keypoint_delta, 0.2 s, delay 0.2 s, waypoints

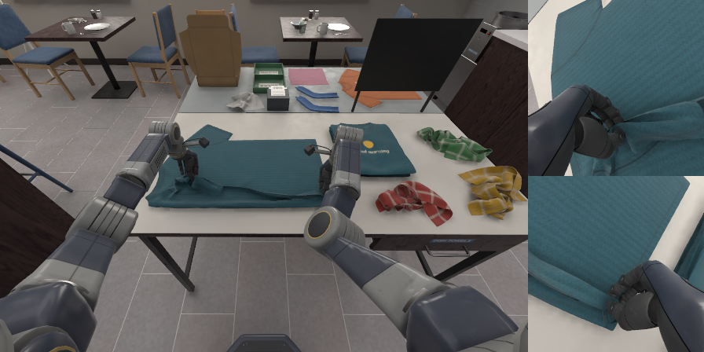R 221 627 487, 0 87 -50, 1 50 87, 0, tips 18 46 122, 24 59 127, 3 51 124, -12 49 122, -27 51 109. L -268 621 550, 0 94 -34, -1 -34 -94, 3, tips 16 -42 121, 21 -60 124, 4 -62 124, -12 -58 122, -27 -60 109. Base. Head 0 48. Camera 1468, 0 74 67, 100 0 0

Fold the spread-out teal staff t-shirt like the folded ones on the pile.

R501499517500506508500504509t502529482i495475488m501493496r500500500l500501500 L500502498500503507500499499t501492497i500506498m500500499r500500500l500500500 B500500500
